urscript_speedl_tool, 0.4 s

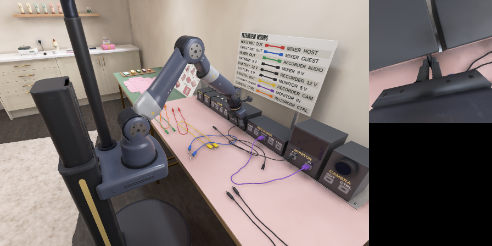R 314 551 931, 35 92 19, 45 1 -89, 10. Base. Camera 1429, -1 51 86, 100 1 0

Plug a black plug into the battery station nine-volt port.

speedl(in_tool([-0.005, 0.000, -0.002, 0.00, 0.00, 0.00]), a=5)
rq_move(192)
set_base([0.000, 0.000, 0.000])
